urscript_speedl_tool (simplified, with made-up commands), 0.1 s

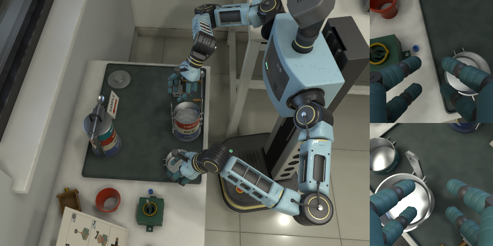R -23 1051 737, -42 82 -39, -68 0 73, 34, tips 19 -25 131, 19 25 131, -19 25 131, -19 -26 131. L -28 1081 439, -55 82 17, 30 0 96, 21, tips 18 19 131, 19 -19 131, -19 -19 131, -19 19 131. Base. Camera 1260, 0 87 50, 100 0 0

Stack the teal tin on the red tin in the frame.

right: speedl(in_tool([-0.038, 0.187, -0.081, -0.05, 0.00, 0.06]), a=5)
right: rq_move(177)
right: set_thumb([0.000, 0.000, 0.000])
right: set_index([0.000, 0.000, 0.000])
right: set_middle([0.000, 0.000, 0.000])
right: set_ring([0.000, 0.000, 0.000])
left: speedl(in_tool([-0.059, 0.070, 0.150, 0.00, 0.00, 0.00]), a=5)
left: rq_move(206)
left: set_thumb([0.000, 0.000, 0.000])
left: set_index([0.000, 0.000, 0.000])
left: set_middle([0.000, 0.000, 0.000])
left: set_ring([0.000, 0.000, 0.000])
set_base([0.000, 0.000, 0.00])
